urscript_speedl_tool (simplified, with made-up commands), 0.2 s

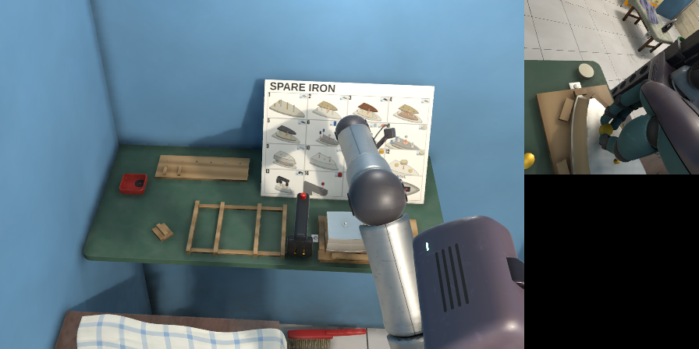R 288 1093 1038, 1 100 1, 64 0 -76, 11, tips 14 33 124, 24 58 126, 6 59 126, -10 43 56, -22 42 51. Base. Camera 2014, 0 67 74, 100 0 0

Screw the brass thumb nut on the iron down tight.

speedl(in_tool([0.000, 0.002, 0.000, -0.01, 0.03, 0.02]), a=5)
rq_move(211)
set_thumb([0.002, -0.029, 0.001])
set_index([0.000, 0.023, -0.002])
set_middle([0.000, 0.028, 0.002])
set_ring([0.000, 0.000, 0.000])
set_little([0.000, 0.000, 0.000])
set_base([0.000, 0.000, 0.00])
